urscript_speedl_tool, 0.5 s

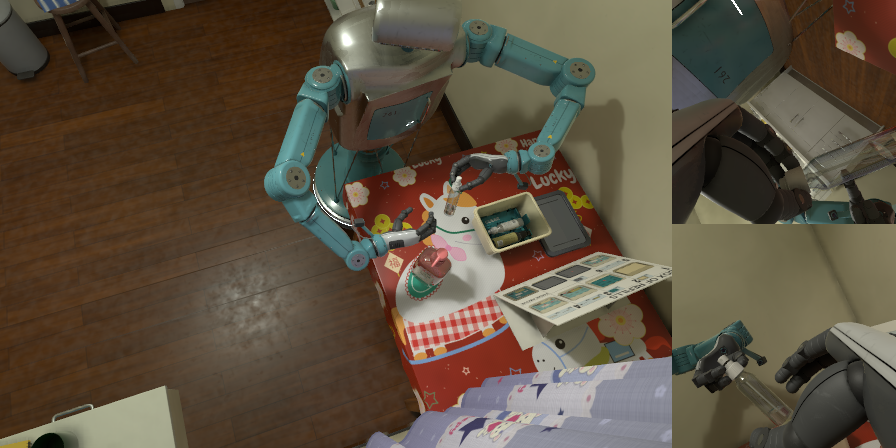R 269 1101 481, 53 18 83, 81 -38 -44, 49, tips 15 15 124, 21 78 125, 4 78 125. L 374 1058 558, -77 18 -62, 57 -24 -78, 17, tips 15 -27 124, 21 -60 125, 4 -59 125. Base. Camera 2061, 3 93 38, 100 -3 0

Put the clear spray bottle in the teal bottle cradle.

speedl(in_tool([0.037, -0.062, -0.037, -0.55, -0.35, -0.22]), a=5) # right
rq_move(126) # right
set_thumb([0.000, 0.000, 0.000]) # right
set_index([0.000, 0.000, 0.000]) # right
set_middle([0.000, 0.000, 0.000]) # right
speedl(in_tool([0.046, 0.030, -0.059, -0.56, 0.09, -0.41]), a=5) # left
rq_move(250) # left
set_thumb([0.000, 0.000, 0.000]) # left
set_index([0.000, 0.000, 0.000]) # left
set_middle([0.000, 0.000, 0.000]) # left
set_base([0.000, 0.000, 0.000])
